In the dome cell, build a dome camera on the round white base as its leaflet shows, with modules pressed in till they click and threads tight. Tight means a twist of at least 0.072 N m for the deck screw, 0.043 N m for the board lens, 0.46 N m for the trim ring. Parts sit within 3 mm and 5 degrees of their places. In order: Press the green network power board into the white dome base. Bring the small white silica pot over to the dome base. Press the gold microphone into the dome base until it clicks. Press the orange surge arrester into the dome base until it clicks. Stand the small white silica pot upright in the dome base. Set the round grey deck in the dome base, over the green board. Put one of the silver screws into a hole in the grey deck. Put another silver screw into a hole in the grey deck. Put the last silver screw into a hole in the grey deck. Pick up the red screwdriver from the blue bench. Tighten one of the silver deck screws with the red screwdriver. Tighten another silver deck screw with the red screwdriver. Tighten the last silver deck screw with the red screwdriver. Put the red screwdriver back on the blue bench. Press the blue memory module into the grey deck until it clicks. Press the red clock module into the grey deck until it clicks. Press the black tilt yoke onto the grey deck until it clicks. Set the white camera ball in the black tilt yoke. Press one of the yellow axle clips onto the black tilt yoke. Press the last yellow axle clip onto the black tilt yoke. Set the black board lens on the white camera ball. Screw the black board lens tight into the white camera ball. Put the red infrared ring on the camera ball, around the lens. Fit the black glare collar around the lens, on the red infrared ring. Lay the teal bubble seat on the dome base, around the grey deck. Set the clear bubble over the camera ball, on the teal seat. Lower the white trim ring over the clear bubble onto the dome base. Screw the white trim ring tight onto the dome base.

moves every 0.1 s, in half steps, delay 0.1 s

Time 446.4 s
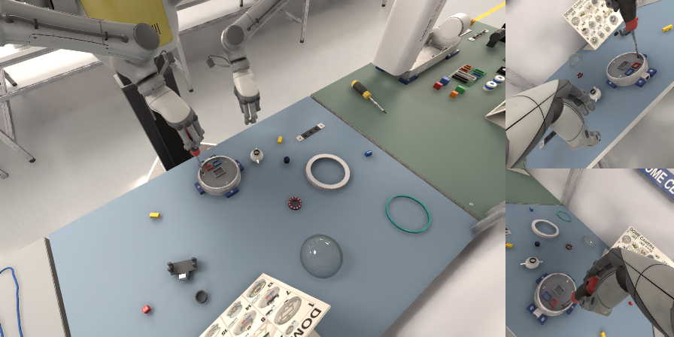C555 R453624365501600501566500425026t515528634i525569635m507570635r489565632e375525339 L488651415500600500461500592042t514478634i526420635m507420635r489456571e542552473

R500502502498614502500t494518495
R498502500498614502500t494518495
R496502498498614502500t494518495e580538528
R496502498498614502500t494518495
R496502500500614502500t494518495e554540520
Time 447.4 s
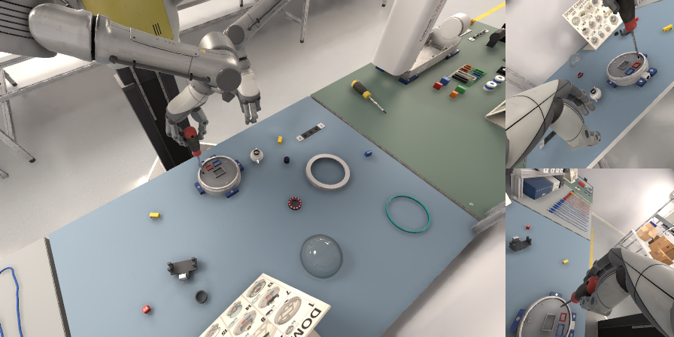C555 R454624364499600499403499478026t515528634i525569635m507571635r489565632e407538350 L489651415500600500461500592042t514478634i526420635m507420635r489456571e542552473

R494502498502614498500t494518495
R494502500502614498500t494518495
R494502502502614500500t494518495
R494504502502614500500t494518495
R494504502502614498500t494518495
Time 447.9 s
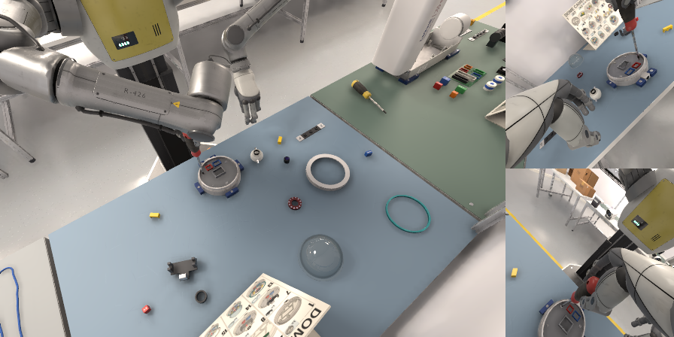C555 R453624364499600500431499572026t515528634i525569635m507571635r489565632e397547341 L488651415500600500461500592042t514478634i526420635m507420635r489456571e542552473

R494502502502614498500t494518495
R494502502502614498500t494518495
R494504502502614496500t494518495
R496502504502614496500t494518495
R496502504502614496500t494518495
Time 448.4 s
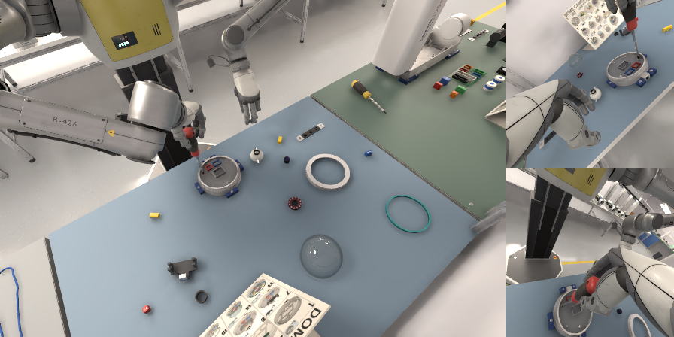C555 R452624365500600500526500597026t515528634i525569635m507570635r489565632e372547332 L488651415500600500461500592042t514478634i526420635m507420635r489456571e542552473

R498504502502616498500t494518495
R500504504502616498500t494518495
R502504506502612496500t494518495
R500502506500596496500t494518495
R498502504500576498500t494518495e588372580
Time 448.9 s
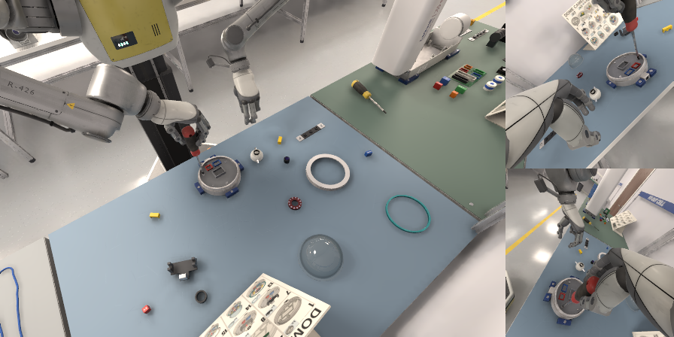C555 R453624365501600501596499528026t515528634i525569635m507570635r489565632e361527336 L488651415500600500461500592042t514478634i526420635m507420635r489456571e542552473

R498502498498546500500t494518495
R496502494498520500500t494518495
Rt494518495
Rt494518495
Rt494518495
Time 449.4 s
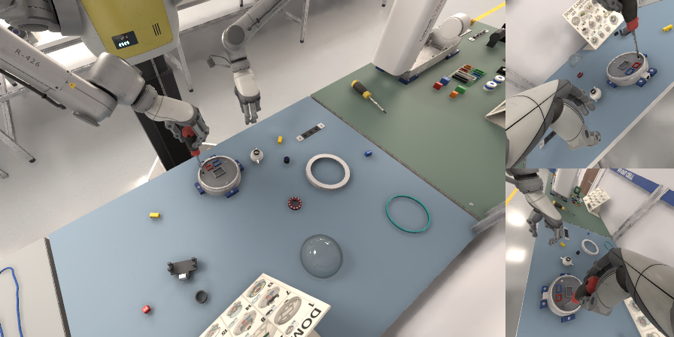C555 R453624365502600500600498501026t515528634i525570635m507571635r489565632e372509348 L488651415500600500461500592042t514478634i526420635m507420635r489456571e542552473

R498502502498500500500t494518495
Rt494518495
Rt494518495
R498502500t494518495
Rt494518495
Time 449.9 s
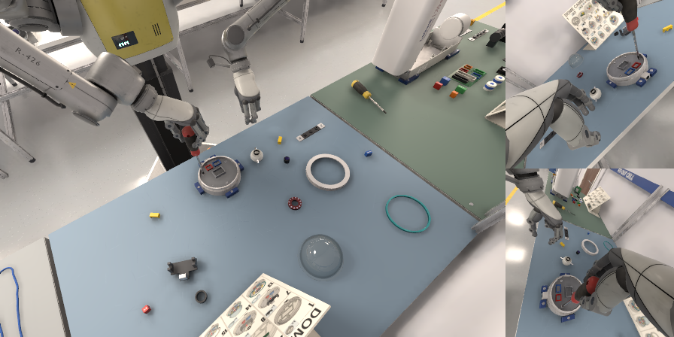C555 R453624365502600500600498501026t515528634i525570635m507571635r489565632e373508348 L488651415500600500461500592042t514478634i526420635m507420635r489456571e542552473

R498498500t494518495
R498494500t494518495
R498492500t494518495e490506494
R498488502500498500500t494518495
R496486504500478500500t494518495
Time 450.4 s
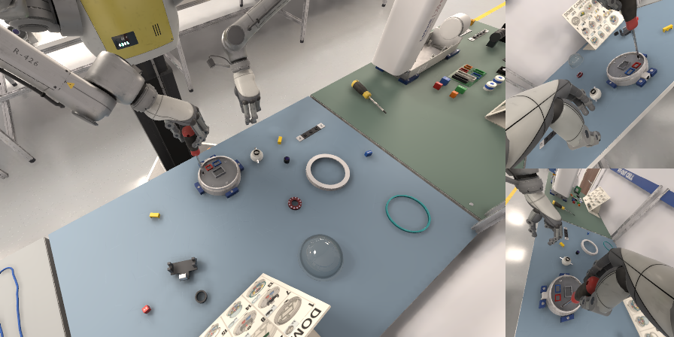C555 R453623365501600500600499501026t515528634i525570635m507571635r489565632e372508348 L489651415500600500461500592042t514478634i526420635m507420635r489456571e542552473

R498484504500450498500t494518495
R496492498500422500500t494518495
R494498492500400500500t494518495
R494498490502390500500t494518495
R496498494502386500500t494518495
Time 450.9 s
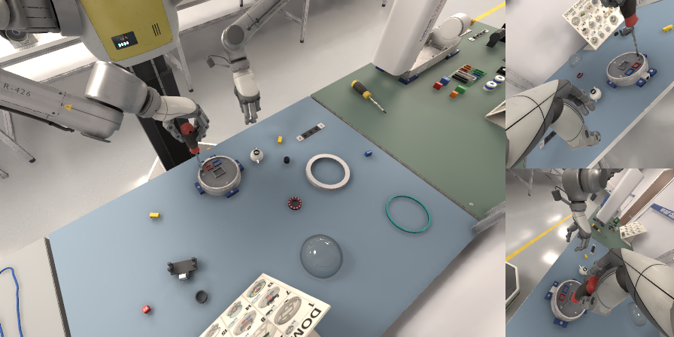C555 R453621365501600499581499559026t515528634i525570635m507571635r489565632e359528336 L488651415500600500461500592042t514478634i526420635m507420635r489456571e542552473

R500498502502386500500t494518495
R502498504502386500500t494518495
R500498502500386502500t494518495
R500498500500386502500t494518495
R500498500498386502500t494518495e612508534
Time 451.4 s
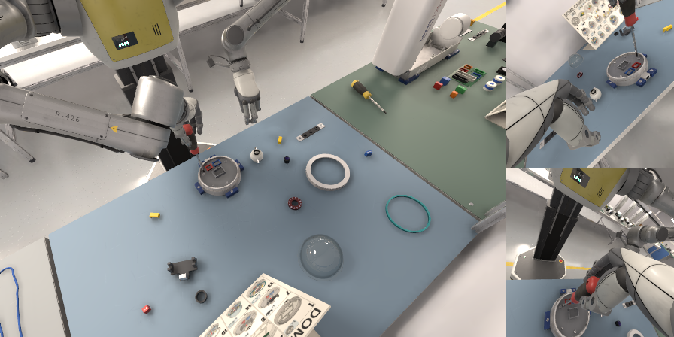C555 R452621364501600501491499600026t515528634i525570635m507571635r489565632e374545333 L488651415500600500461500592042t514478634i526420635m507420635r489456571e542552473

R502498500498386502500t494518495e608490544
R502498500498386502500t494518495
R500498502496386502500t494518495e588478550
R500496502496386502500t494518495
R500496502496386502500t494518495
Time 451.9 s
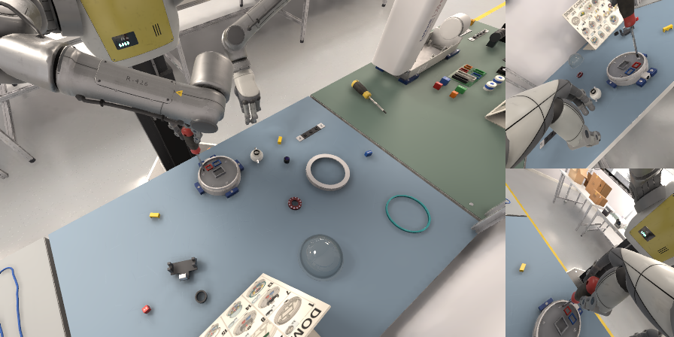C555 R453621364500600502410500543026t515528634i525570635m507571635r489565632e398543343 L489651415500600500461500592042t514478634i526420635m507420635r489456571e542552473

R500498502498386502500t494518495
R498496502498386502500t494518495e528460532
R498496502496386500500t494518495
R498496502496386500500t494518495
R498498504498386500500t494518495
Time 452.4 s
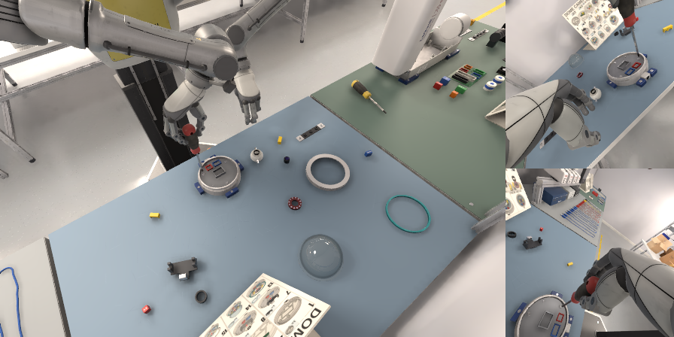C555 R454621364500600500417500445026t515528634i525570635m507571635r489565632e406533351 L489651415500600500461500592042t514478634i526420635m507420635r489456571e542552473

R498498504498386500500t494518495
R498498504498386500500t494518495
R496496502498386500500t494518495
R496496502500386500500t494518495
R496496504500386500500t494518495
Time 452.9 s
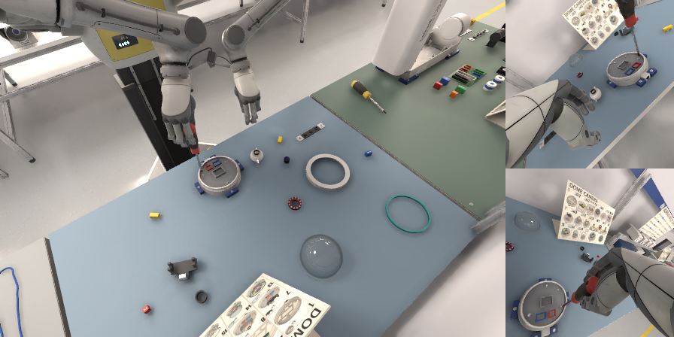C555 R454622365499600499505499400026t515528634i525570635m507571635r489565632e397524349 L489651415500600500461500592042t514478634i526420635m507420635r489456571e542552473

R494498504500386498500t494518495
R492498502500386498500t494518495
R492498502500386498500t494518495e390500470
R492502502502388500500t494518495e410492484
R494502502502406498500t494518495e442486496
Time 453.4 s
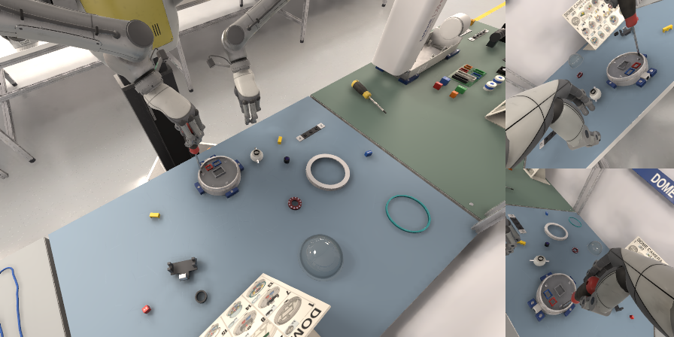C555 R453622365500600498588500453026t515528634i525570635m507571635r489565632e372521341 L488651415500600500461500592042t514478634i526420635m507420635r489456571e542552473

R496498500502428496500t494518495
R500498500502450496500t494518495
R502496498502474496500t494518495
Rt493518495
Rt493518495
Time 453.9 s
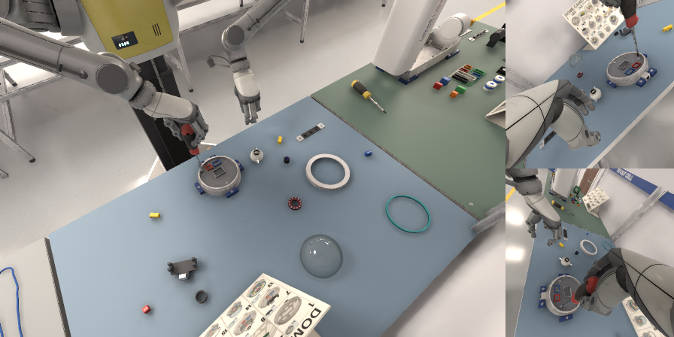C555 R453622365502600499600498501026t515528634i525570635m507571635r489565632e365516342 L489651415500600500461500592042t514478634i526420635m507420635r489456571e542552473

Rt493518495
Rt493518495
Rt493518495
Rt493518495
Rt493518495
Rt493518495
Rt493518495
Rt493518495
R498500504t493518495
R496502504t493518495i499488496
R496504504t493518495
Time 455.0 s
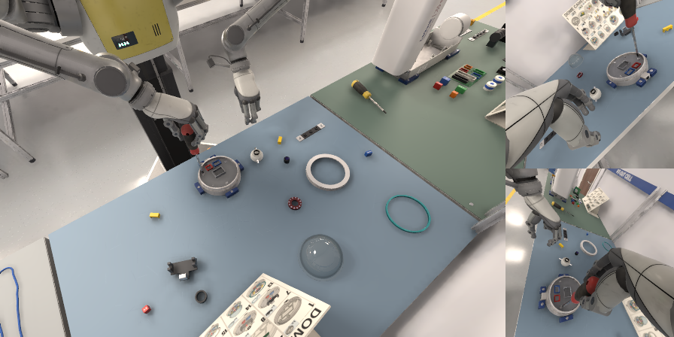C555 R453622365502600500600498500026t515528634i525570635m507571635r489565632e365516342 L488651415500600500461500592042t514478634i526420635m507420635r489456571e542552473

R496504502t493518495
R498504502t494518495
R498504502t494518495
R498504504t494518495
R498504504t494518495
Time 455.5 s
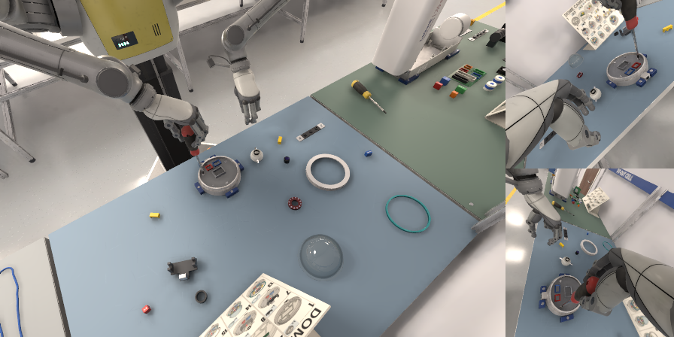C555 R453623365502600500600498500026t515528634i525569635m507571635r489565632e365517341 L488651415500600500461500592042t514478634i526420635m507420635r489456571e542552473

R498504504t494518495
Rt494518495
R496500502t494518495
Rt494518495
Rt494518495
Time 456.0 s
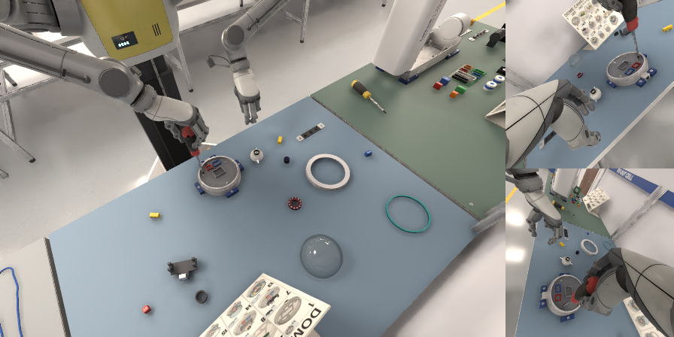C555 R453624365502600500600498500026t515528634i525569635m507571635r489565632e365518341 L488651415500600500461500592042t514478634i526420635m507420635r489456571e542552473

Rt494518495
Rt494518495
R498502504500506502500t494518495
R496504504500526502500t494518495
R498504504500548500500t494518495
R500504500500574500500t494518495i498489497
R502504498500598500500t494518495
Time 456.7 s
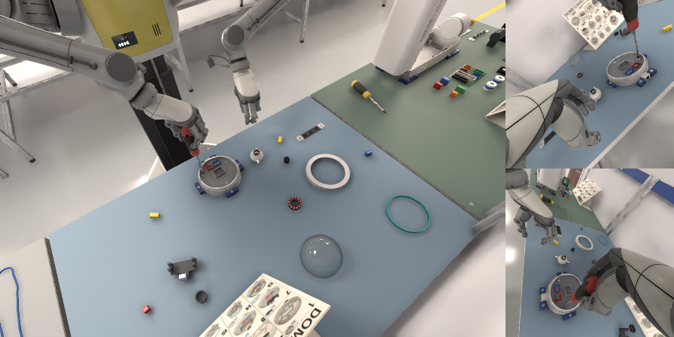C555 R453624366501600500599499483025t515528634i525569635m507570635r489565632e365521340 L488651415500600500461500592042t514478634i526420635m507420635r489456571e542552473

R504502498498612500500t494518495e590526508
R504502500496614500500t493518495
R502502502496614500500t493518495
R500502502498614502500t493518495e608524534
R498502500498614502500t493518495
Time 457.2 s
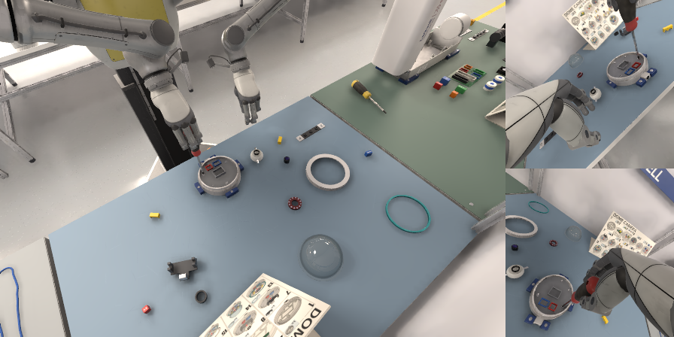C555 R454624365502600500542499409026t515528634i525570635m507571635r489565632e385528342 L489651415500600500461500592042t514478634i526420635m507420635r489456571e542552473

R498502498498614502500t493518495
R496502498500614502500t493518495
R496502498500614502500t493518495e552540518
R494502498500614502500t493518495e546514526
R496502500500614500500t493518495e532514518
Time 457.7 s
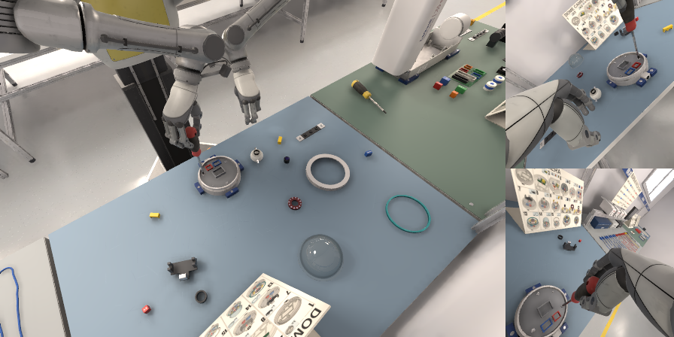C555 R454624364500600499444499417026t515528634i525570635m507571635r489565632e403536348 L489651415500600500461500592042t514478634i526420635m507420635r489456571e542552473

R496502500500614500500t493518495
R496502498502614500500t493518495
R494502496502614500500t493518495
R492502498502614500500t493518495e468542468
R492502500502614500500t493518495e454534464
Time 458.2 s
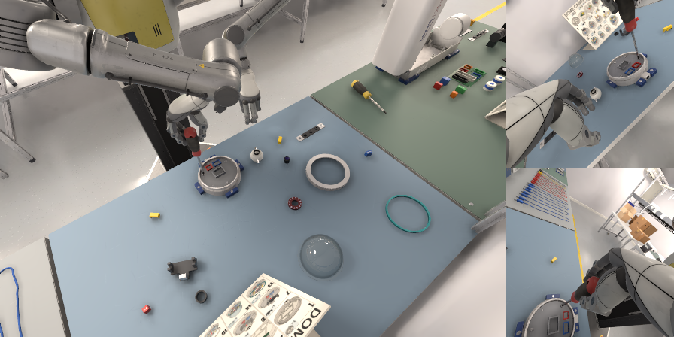C555 R453624364499600500400499506026t515528634i525570635m507571635r489565632e405543347 L489651415500600500461500592042t514478634i526420635m507420635r489456571e542552473

R494502502500614498500t493518495e442530460
R494502500500614498500t493518495
R494504500502614498500t493518495
R494504500504616498500t493518495
R494502502502616498500t493518495
